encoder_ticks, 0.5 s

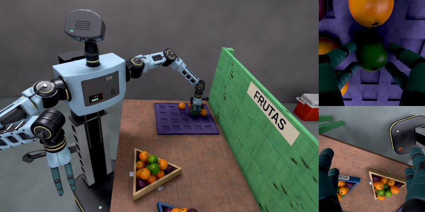R joints 66 70 -44 116 93 -115 -119, 402 -316 324, 0 0 -100, -96 29 0, 112, tips 19 -66 131, 19 66 131, -19 66 131, -19 -66 131. L joints 69 98 -109 72 -72 54 -70, 253 668 44, 0 0 -100, 79 -61 0, 46, tips 18 31 131, 19 -31 131, -19 -30 131, -19 30 131. Torso joints 754. Base. Camera 891 -398 928, -56 59 -58, 68 73 8
2801,2844,1551,3371,3107,744,692,112,19,-66,131,19,66,131,-19,66,131,-19,-66,131,2831,3166,811,2871,1223,2659,1251,46,18,31,131,19,-31,131,-19,-30,131,-19,30,131,754,0,0,2048

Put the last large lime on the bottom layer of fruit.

2801,2844,1551,3371,3108,744,692,112,19,-66,131,19,66,131,-19,66,131,-19,-66,131,2831,3167,812,2872,1222,2659,1251,21,18,24,131,19,-24,131,-19,-27,131,-19,24,131,754,0,0,2048
